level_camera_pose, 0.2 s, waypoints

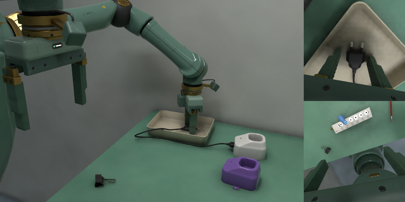R -160 196 459, 0 100 0, -53 0 -85, 110. L 133 456 924, 0 100 0, 13 0 -99, 52. Camera 475, 0 37 93, 100 -1 0
R460549365500600500447500415110 L533614481500600500513500401052

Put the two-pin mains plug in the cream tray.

L533611481
